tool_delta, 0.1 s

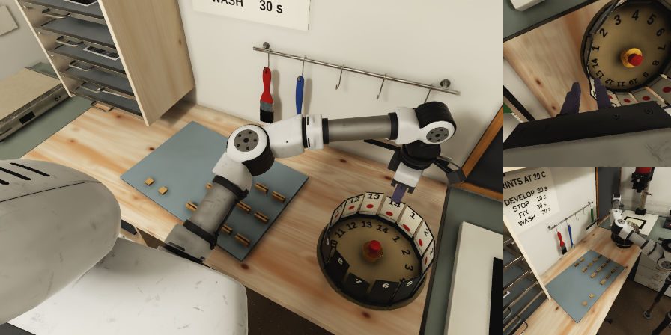R 330 632 474, 0 100 1, -57 1 -82, 26. Base. Camera 844, -4 74 67, 100 5 0

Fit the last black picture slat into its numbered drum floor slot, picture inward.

R491519456 B500500500
